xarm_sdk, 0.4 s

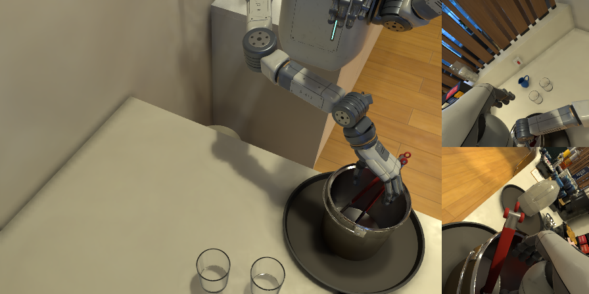R 402 279 188, 17 0 -99, -1 100 0, 55, tips 15 12 124, 21 82 125, 4 82 125, -12 82 122, -28 85 109. L 319 97 575, 0 0 -100, -100 0 0, 96, tips 15 12 123, 21 -106 124, 4 -106 125, -13 -107 122, -28 -104 102. Camera 1076 233 1032, -56 -30 -77, -47 88 0
right.set_servo_cartesian([402.1, 278.6, 187.6, 179.9, 9.6, -179.7])
right.set_gripper_position(488)
right.move_thumb(14.9, 11.8, 124.4)
right.move_index(21.2, 81.9, 125.5)
right.move_middle(3.7, 82.0, 124.9)
right.move_ring(-12.3, 82.3, 122.0)
right.move_little(-27.6, 85.0, 109.2)
left.set_servo_cartesian([319.2, 97.1, 575.3, 180.0, -0.1, -90.0])
left.set_gripper_position(850)
left.move_thumb(15.1, 12.0, 123.1)
left.move_index(21.1, -105.7, 124.2)
left.move_middle(4.0, -106.2, 125.3)
left.move_ring(-12.5, -106.9, 121.5)
left.move_little(-28.1, -104.4, 102.2)

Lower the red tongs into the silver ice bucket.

right.set_servo_cartesian([425.5, 262.7, 274.5, 179.9, 9.6, -179.7])
right.set_gripper_position(850)
right.move_thumb(14.9, -12.0, 122.9)
right.move_index(21.2, 103.2, 124.7)
right.move_middle(3.7, 105.0, 125.1)
right.move_ring(-12.3, 105.4, 122.0)
right.move_little(-27.8, 103.3, 102.8)
left.set_servo_cartesian([319.2, 97.0, 575.5, 180.0, -0.1, -90.0])
